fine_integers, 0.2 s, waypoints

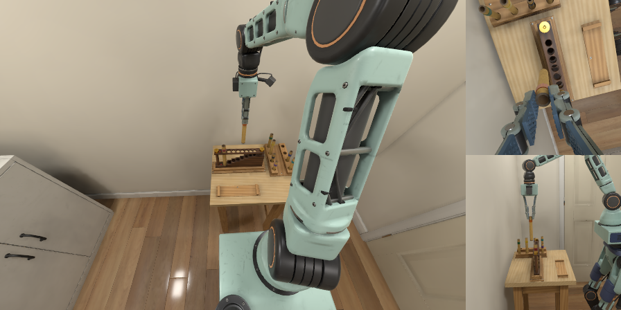R 530 48 341, 1 -1 -100, -100 3 -1, 18. Base. Camera -5 131 761, 62 -4 -78, -6 -100 0
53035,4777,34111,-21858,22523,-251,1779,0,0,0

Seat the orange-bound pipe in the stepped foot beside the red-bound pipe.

51387,9274,33523,-21862,22546,-141,971,38,-42,10
